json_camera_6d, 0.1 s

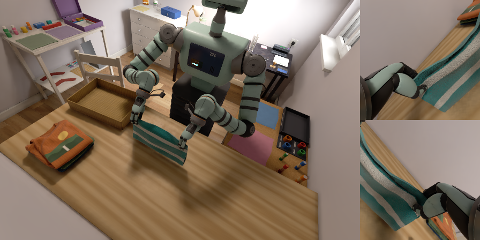R -198 4 798, -19 75 63, -39 53 -75, 4, tips 16 35 102, 17 52 105, 3 51 106. L 13 110 740, -21 74 64, 48 -49 73, 3, tips 15 -36 102, 16 -52 106, 4 -50 105. Base. Camera 794, 12 -65 -75
{"right": {"position": [-0.198, 0.004, 0.798], "rotation": [0.901, 0.389, -0.191, -0.390, 0.534, -0.750], "gripper": 0.004, "thumb": [0.016, 0.035, 0.102], "index": [0.017, 0.052, 0.105], "middle": [0.003, 0.051, 0.106]}, "left": {"position": [0.013, 0.110, 0.740], "rotation": [-0.853, -0.455, 0.255, 0.479, -0.490, 0.728], "gripper": 0.003, "thumb": [0.015, -0.036, 0.102], "index": [0.016, -0.052, 0.106], "middle": [0.004, -0.050, 0.105]}, "base": [0.000, 0.000, 0.000]}

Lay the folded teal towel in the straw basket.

{"right": {"position": [-0.211, -0.007, 0.784], "rotation": [0.912, 0.372, -0.174, -0.367, 0.544, -0.755], "gripper": 0.000, "thumb": [0.016, 0.054, 0.093], "index": [0.017, 0.035, 0.098], "middle": [0.004, 0.042, 0.101]}, "left": {"position": [0.004, 0.096, 0.730], "rotation": [-0.866, -0.440, 0.238, 0.457, -0.503, 0.733], "gripper": 0.000, "thumb": [0.016, -0.055, 0.093], "index": [0.017, -0.033, 0.098], "middle": [0.004, -0.041, 0.101]}, "base": [0.000, 0.000, 0.000]}
